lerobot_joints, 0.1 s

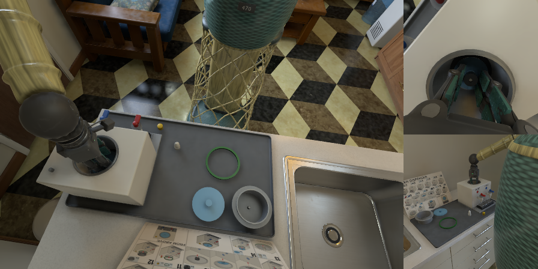R joints 117 42 44 95 109 62 -88, 792 -304 162, 0 0 -100, 79 62 0, 31. Torso joints 812. Base. Camera 919 -3 708, -46 -6 -88, -24 97 6
{"j1.pos": 116.8, "j2.pos": 42.4, "j3.pos": 43.5, "j4.pos": 95.3, "j5.pos": 109.1, "j6.pos": 62.3, "j7.pos": -88.0, "grip.pos": 28, "t1.pos": 811.8, "forward.pos": 0.0, "left.pos": 0.0, "turn_left.pos": 0.0}

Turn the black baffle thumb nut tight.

{"j1.pos": 115.4, "j2.pos": 43.4, "j3.pos": 45.9, "j4.pos": 95.3, "j5.pos": 107.5, "j6.pos": 63.7, "j7.pos": -112.9, "grip.pos": 28, "t1.pos": 811.5, "forward.pos": 0.1, "left.pos": 0.0, "turn_left.pos": 0.0}
